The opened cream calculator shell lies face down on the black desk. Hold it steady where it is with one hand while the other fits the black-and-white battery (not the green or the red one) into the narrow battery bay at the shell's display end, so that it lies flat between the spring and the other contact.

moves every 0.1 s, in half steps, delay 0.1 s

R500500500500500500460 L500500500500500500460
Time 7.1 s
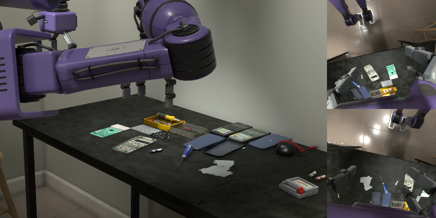C517 R494600600500600500432500573128e515551519 L422589660500600500432500573128e344542689

R499506514500502500460 L510510503504508498460
R498514534500504500460 L527526505511520493460
R498526562500506500500 L547546511521534490500
R499536589500508500500 L564562518529548487500
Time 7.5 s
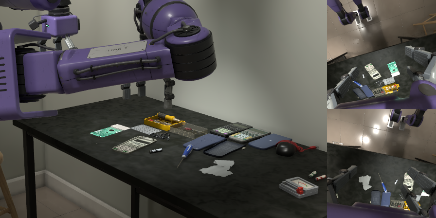C517 R494603608500600500434500575117e517554527 L427594662505600508443496582119e348543691

R498544599500510500460 L574574517535556488460
R496550601502510500460 L574578515541556490460e562530514
R498554597502510500460 L574578513543556492460e567530509
R502558594502512498460 L571578511544554496460
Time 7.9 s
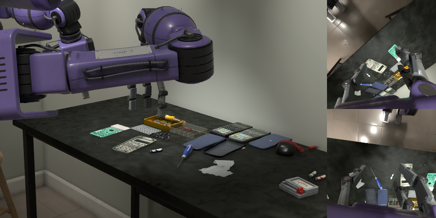C517 R494614629499600499440500580084e517561549 L443611665519593531480472594083e362550693

R505564592502512498460 L567580509546552499460
R507570586502510500460e481532574 L565584505549552503460
R508578578502508500476 L560588500551550505460
R513584567504508498500 L556590496551546509460
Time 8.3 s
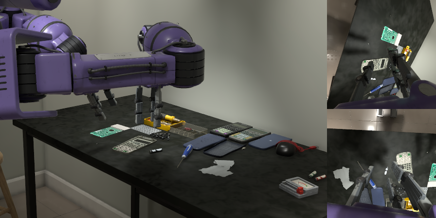C517 R495629648499600499447501585044e513569566 L458629666534579552516441579047e380562694

R513582549 L543580492547538509460
R513566529 L529562489537528506466e568538479
R509540513502500500500 L513536491522518504500e545514483
R504514504 L504512498
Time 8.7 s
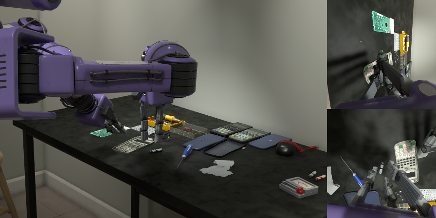C517 R498643655500600499449500586026e510576572 L465643665542565564535424554000e395571690

L500502500
L500500500500500500500
L500502500
hold
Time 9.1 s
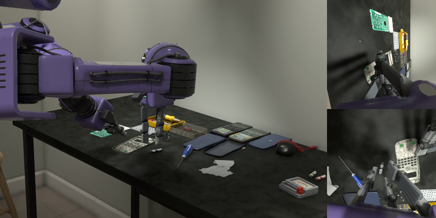C517 R498643655500600500449500586026e510576572 L465643664543564564535423553000e395571690

hold
hold
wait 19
R500518502
R502536502
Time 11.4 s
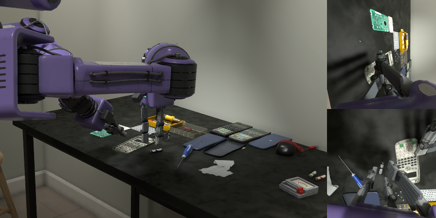C517 R498645656500600500449500586026e510577572 L465643665543564564535423554000e395571690

R502540500500498500500 L500500500
R502530500
R500520500
R500514500
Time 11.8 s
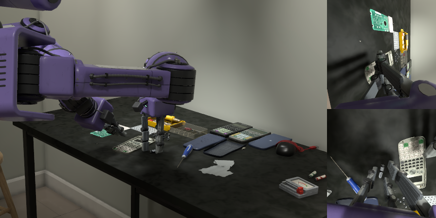C517 R498652656500600500448500585026e509580573 L465643664543564564535423554000e395571690

hold
R500506500
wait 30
R500502500
R500498500500500500490
R500496500500500500490
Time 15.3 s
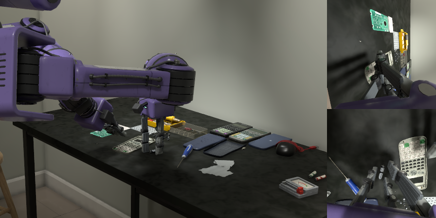C517 R498652656500600500448500585026e509581573 L465643665543564564535423554000e395571690

R500496500500500500474
hold
hold
hold
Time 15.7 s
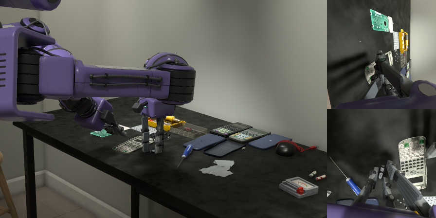C517 R498651656500600500448500585016e509580573 L465643665543564564535423554000e395571690

hold
hold
R500498500 L502500500
R498488502 L512502501e517486492
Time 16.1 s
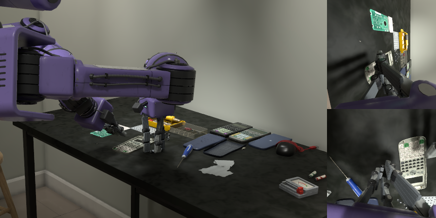C517 R498651656500600500448500585010e509580573 L465643665543564564535423554000e395571690

R495474507500502500500 L526506503e527478489
R488462523504516500500 L541512504e533486487
R480460542506534501500 L547518505e533504485
R477470555508552503500 L543522504
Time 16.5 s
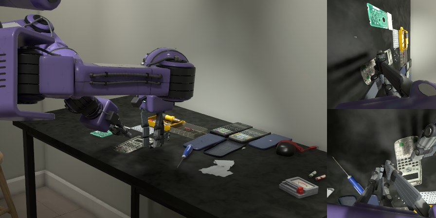C517 R496645659500600502455498590009e508577576 L471645665543564564535423553000e402569687

R480480560512566503500 L528526503
R480490564515574505500 L516524500500500500500
R481496566515576509500 L508520501
R485508566515574511500 L502518500
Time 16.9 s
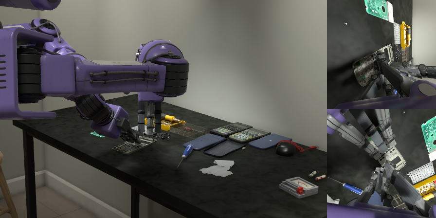C517 R491641672499599510505490599009e503578584 L477650666542564564535423554000e405572685

R488516562515572511500 L500518500
R493522545511558509500 L500514500
R499522528509542507500 L498516500
R503516514506522503500
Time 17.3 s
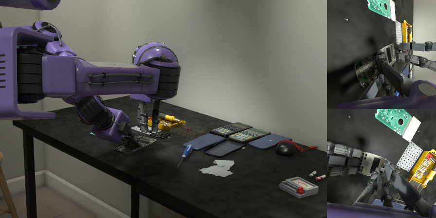C517 R489644684499598519551484584009e500582588 L477652666543563565535423553000e406574685

R502508504
R502502500500500500500
R500502500
hold
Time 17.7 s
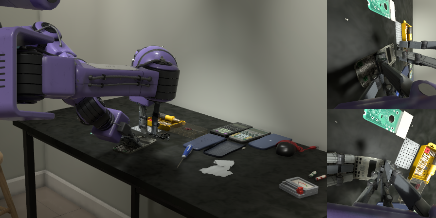C517 R489646685500598521556482581009e500583588 L477652666543563565535422553000e406574684

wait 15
R502510504
R502520504
R500520504
R502514502
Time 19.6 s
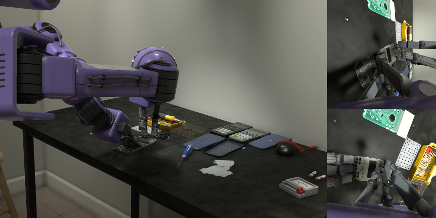C517 R489648685500598521556483581009e499584589 L477652666543563565535422553000e406574684

R508506499
R512504495 L498516502496498502500
R510502495 L496516502
R508504497498500496500 L496516502496496502500
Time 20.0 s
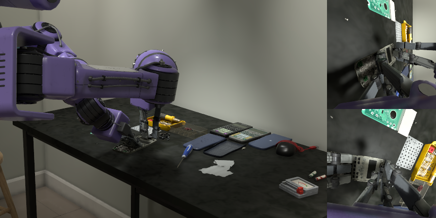C517 R490649685500598522556482581009e500585588 L477652666542563565534422553000e406574684

R506504499493500493500
R504506500493500491500
R504508500493500489500
R504510500491500487500
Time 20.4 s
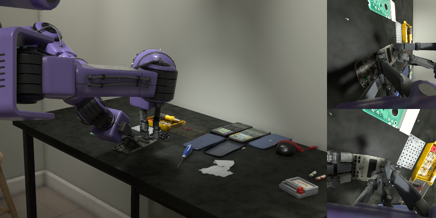C517 R490650685504598519555482582009e498583590 L477652666542563565534422553000e406574684

R502510500491502487500
R504510500493502491500
R504508500
R504508500498500498500
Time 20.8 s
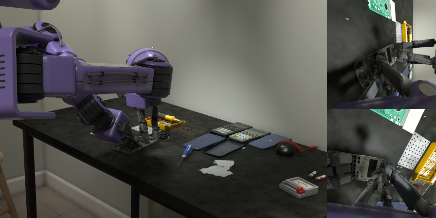C517 R490650685512598513554482582009e495582594 L477652666542563565534422553000e406574684

hold
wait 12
R504506502 L496516502498500502500
R502506502498502500510 L498516502498502502500
R500506502500500498506
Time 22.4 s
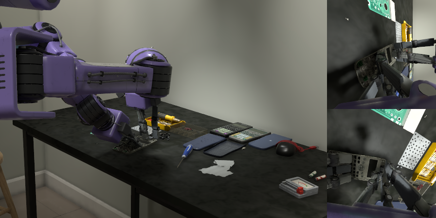C517 R490650685512598513554483582009e495582594 L477652666543563565534422552000e406574684

R500506502500500498500
hold
hold
hold
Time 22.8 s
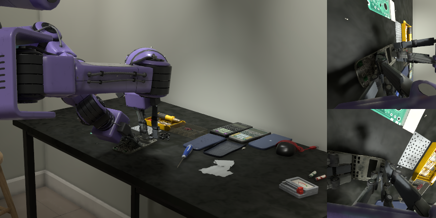C517 R490650685513598513554482582015e495582594 L477652666543563565534422553000e406574684

hold
R502496502502500504500
R502486502503500506500
R502486502503500506500
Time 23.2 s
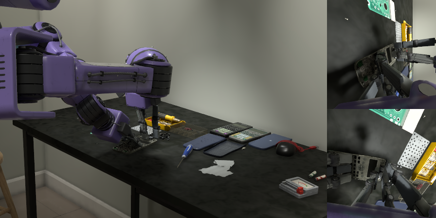C517 R490649685511598514554482582016e496582593 L477652666543563565534422553000e406574684

R500492502
hold
hold
R500502502500500500484
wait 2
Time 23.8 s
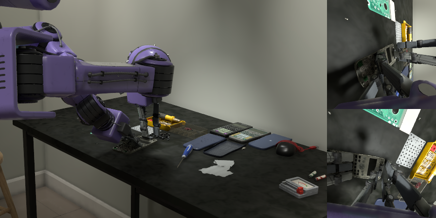C517 R490648685510598515555482582016e497581593 L477652666543563565534422553000e406574684

hold
hold
hold
hold
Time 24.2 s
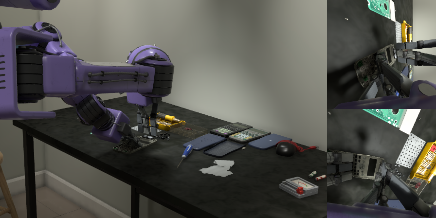C517 R490648685510598515555482582000e497581593 L477652666543563565534422553000e406574684

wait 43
R502504500
R502512502
R502520502
R500520502
R502514502
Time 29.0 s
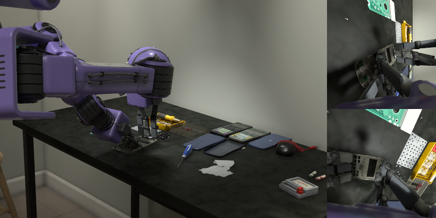C517 R490650685509598515555482582000e496583593 L477652666543563565534422553000e406574684

R502510502
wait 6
R502508502
R500496500
R500480496498500500540 L498512502
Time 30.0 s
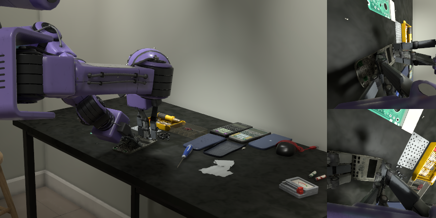C517 R490650685510598515555482582000e496583592 L477652666543563565534422553000e406574684

R499458490500500500540 L496492500
R494444484500500500540 L488468499496500502540
R494440477500500500540 L471438491498500500540
R493440471500500500540 L449424477500500500540
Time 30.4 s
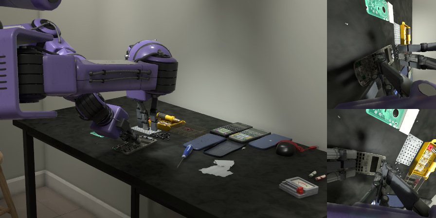C517 R489639681510598515555482582009e500577589 L474645665542564564535423554000e403569686

R494444462498500500540 L432430467500500500540e479446508
R494450462498500500540 L424444464500500500540e488442501
R497462468500500500525e517474474 L430462469500498502540e496462500
R497474474 L447478477500498502540e500476496
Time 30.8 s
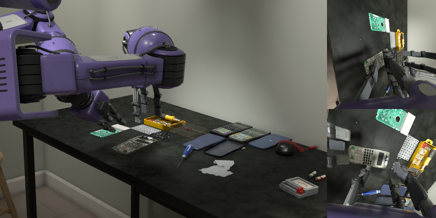C517 R488628673510598515555482582073e504571583 L459633658543564564535423554039e399558687

R499488488 L473490489500498500534e504484496
hold
L500502500500500502500
hold
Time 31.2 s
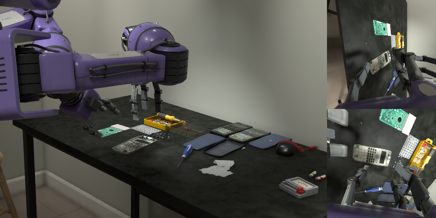C517 R488627672510598515555482582073e505570582 L456632656542564564535423554073e399556687

L500500500
hold
R500500500
hold
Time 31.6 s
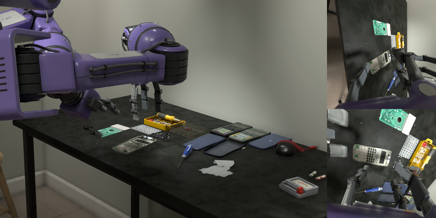C517 R488627672510598515555482582073e505570582 L456632656542564564535423554073e399556687

hold
hold
hold
hold
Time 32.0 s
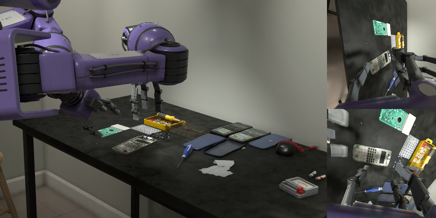C517 R488627672510598515555482582073e505570582 L456632656542564564535423554073e399556687

hold
hold
hold
hold
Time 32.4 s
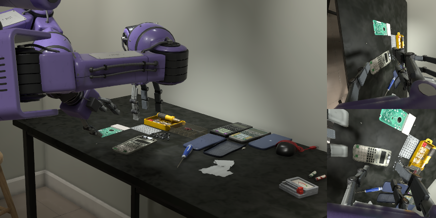C517 R488627672510598515555482582073e505570582 L456632656542564564535423554073e399556687

done
